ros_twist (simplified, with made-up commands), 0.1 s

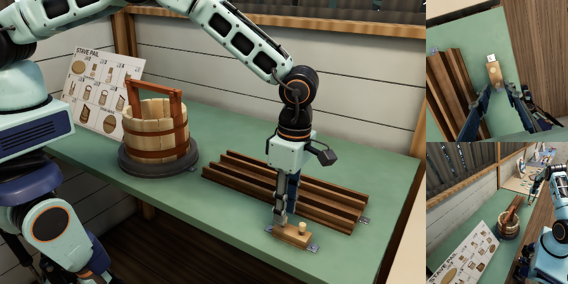R 271 -593 71, -1 1 -100, -100 -1 1, 38. Base. Camera -306 -837 545, 71 54 -45, 60 -80 -1

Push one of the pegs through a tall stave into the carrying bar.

twist: {linear: {x: -0.002, y: -0.008, z: -0.017}, angular: {x: 0.00, y: 0.00, z: 0.00}}
gripper: {position: 0.038}
cmd_vel: {linear: {x: 0.000, y: 0.000}, angular: {z: 0.00}}
